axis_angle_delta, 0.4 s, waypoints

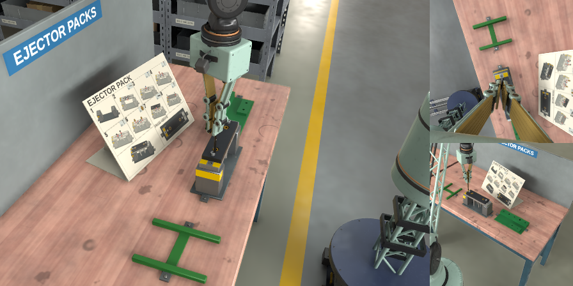R 409 -735 241, 0 0 -100, -41 -91 0, 4. Camera 1184 -546 821, -76 -18 -63, -28 96 6

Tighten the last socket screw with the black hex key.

position: 0.0 0.0 0.0; rotation: 0.00 0.00 1.00 27.4; gripper: 0.0
